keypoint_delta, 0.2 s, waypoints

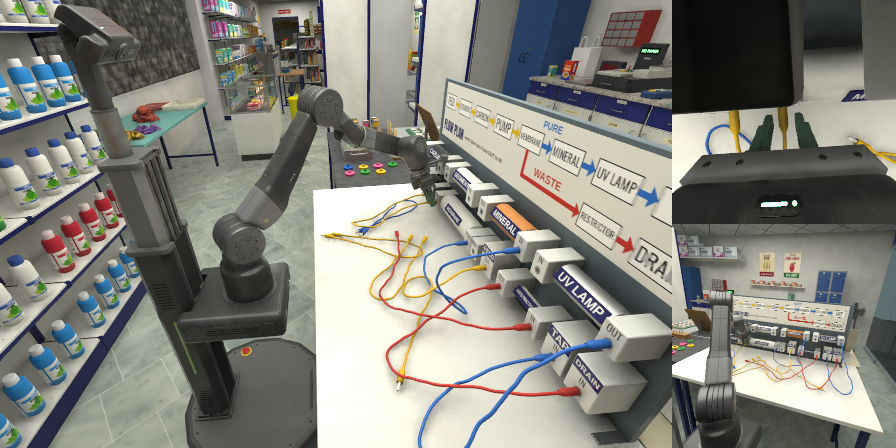R 326 554 1084, 37 93 3, 8 0 -100, 30. Base. Camera 635, -2 51 86, 100 5 0

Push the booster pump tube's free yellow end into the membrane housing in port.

R499499500501501500501501500 B500500500
